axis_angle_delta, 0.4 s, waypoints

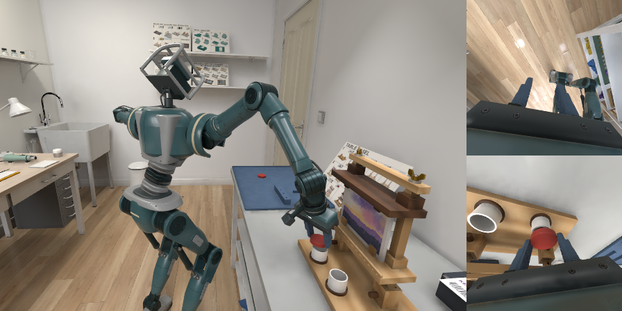R -26 -717 97, 36 -13 -93, 35 94 0, 50. L 329 333 166, -1 0 -100, 0 -100 0, 46. Base. Camera -668 -841 514, 79 55 -28, 58 -82 3

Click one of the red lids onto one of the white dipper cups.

right position: 0.2 -0.5 -0.3; rotation: 0.40 -0.06 -0.91 0.5; gripper: 4.0
left position: 0.0 0.0 0.0
base: 0.0 0.0 0.0
